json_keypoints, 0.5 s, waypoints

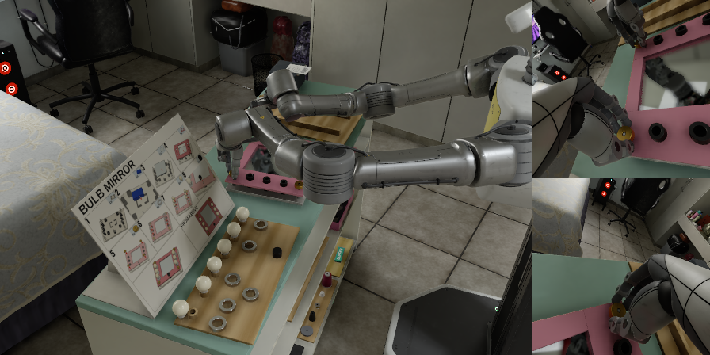R 778 -82 879, 1 1 -100, 74 -67 0, 18, tips 16 34 134, 26 68 135, 6 68 135, -11 47 60. L 769 147 879, 0 1 -100, -57 82 1, 18, tips 16 -33 134, 26 -66 136, 7 -67 135, -11 -46 61. Base. Camera 242 1255 1740, 29 -76 -59, -93 -36 -1
{"right": {"points": [777.2, -83.2, 998.9, 764.0, -69.4, 879.0, 791.9, -94.7, 878.9], "thumb": [15.9, 34.1, 133.8], "index": [25.9, 68.1, 135.5], "middle": [6.0, 67.9, 134.9], "ring": [-10.7, 46.7, 60.4]}, "left": {"points": [769.0, 146.0, 999.5, 758.6, 162.8, 879.6, 779.9, 131.8, 879.3], "thumb": [15.6, -32.8, 134.1], "index": [26.5, -66.4, 135.6], "middle": [6.6, -67.0, 135.3], "ring": [-10.8, -45.8, 60.7]}, "base": [0.0, 0.0, 0.000]}

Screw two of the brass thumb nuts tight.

{"right": {"points": [777.3, -79.8, 999.7, 775.0, -69.0, 879.7, 780.7, -91.3, 879.8], "thumb": [15.7, 48.4, 129.0], "index": [24.0, 58.0, 132.7], "middle": [7.0, 60.4, 131.8], "ring": [-10.7, 46.8, 60.4]}, "left": {"points": [771.3, 148.7, 999.9, 771.4, 159.9, 879.9, 771.6, 137.6, 879.9], "thumb": [16.6, -48.8, 129.1], "index": [23.7, -56.4, 131.9], "middle": [6.3, -58.6, 131.7], "ring": [-11.6, -47.0, 60.2]}, "base": [0.1, 0.1, 0.000]}
